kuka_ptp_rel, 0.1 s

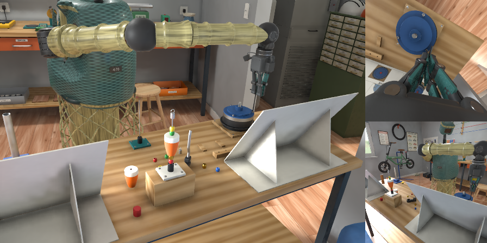R joints 103 -15 85 61 104 89 -105, 713 400 179, 1 0 -100, 1 100 0, 3. Torso joints 555. Camera 1502 -578 613, -72 54 -44, 58 81 5

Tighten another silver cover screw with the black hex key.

PTP_REL {A1 0.20, A2 0.07, A3 -0.27, A4 0.11, A5 0.41, A6 -0.11, A7 5.21}
GRIP(0.0)
